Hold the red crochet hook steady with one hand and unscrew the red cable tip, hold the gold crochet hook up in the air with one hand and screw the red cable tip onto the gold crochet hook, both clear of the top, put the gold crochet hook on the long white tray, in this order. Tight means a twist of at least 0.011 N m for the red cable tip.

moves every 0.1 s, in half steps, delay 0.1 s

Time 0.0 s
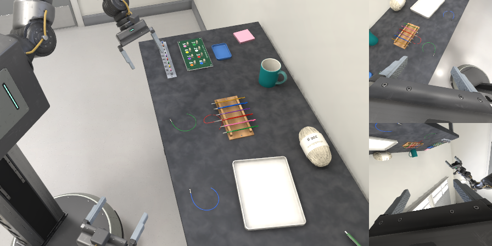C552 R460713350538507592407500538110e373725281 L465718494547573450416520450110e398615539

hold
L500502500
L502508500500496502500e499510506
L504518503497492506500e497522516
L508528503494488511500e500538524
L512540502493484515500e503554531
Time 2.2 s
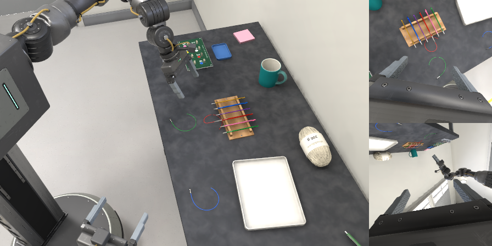C552 R460713350538507592407500538110e373725281 L503735477544587479457500410110e439668541

hold
L502496500
hold
hold
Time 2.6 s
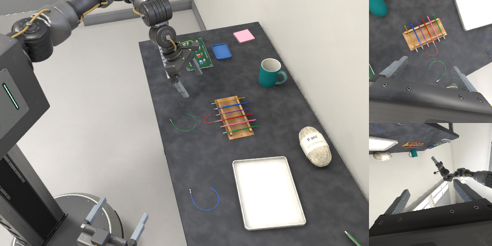C552 R460713350538507592407500538110e373725281 L505733477545587481459502409110e440669540

L505504497500496502460
L513510494499492504460
L524516488501486506460
L535524484501480508460
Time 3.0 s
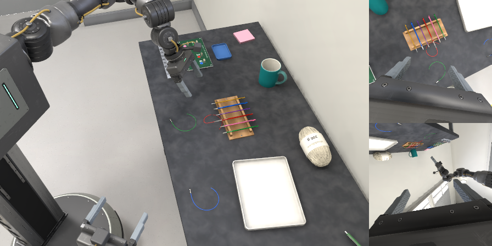C552 R460713350538507592407500538110e373725281 L507734476544588483463501407088e442669538

L546530480500474512460
L553536477502470514460
L555536475502468514463
L557538473502466514500e568512425
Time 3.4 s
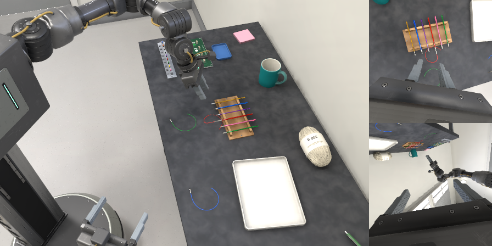C552 R460713350538507592407500538110e373725281 L518742471537593493484499401024e458674524

L555538473502466514500e564496422
L555536475502468514500e558490421
L553532477502468513500e553486420
L548530478500472510500e546494421
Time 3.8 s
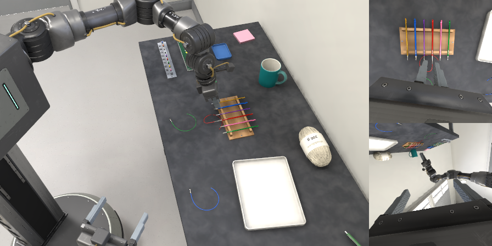C552 R460713350538507592407500538110e373724281 L529750465527596501508499400016e470673507

L540524483501478508500e534498435
L526518488501484506500e525506448
L516508493501490504500
L507502497
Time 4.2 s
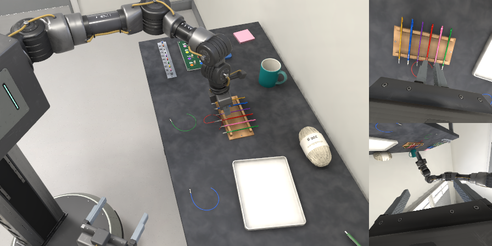C552 R460713350538507592407500538110e373724281 L536754462522597505521500402016e475673496

hold
hold
hold
L506506503500498500500
